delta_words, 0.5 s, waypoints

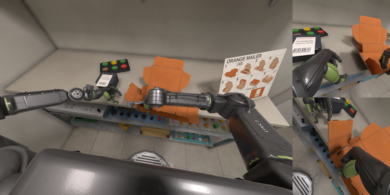R 6 513 289, 4 99 -14, -24 15 96, 0, tips 16 31 124, 19 48 125, 4 42 123, -12 47 122, -27 72 109. L -176 501 364, 70 70 -12, -16 -1 -99, 29, tips 14 -16 124, 15 -77 125, 6 -44 74, -10 -40 66, -22 -39 59. Base. Head 8 54. Camera 1407, 0 81 59, 100 0 0

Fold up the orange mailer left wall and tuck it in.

R left 2 near 4 tipaway 5 ccw 8 tipleft 1t499516495i500489495m500500500r500501500l500499500 L right 0 open 1t500501500i500500500m500500500r500500500l500499499 B500500500
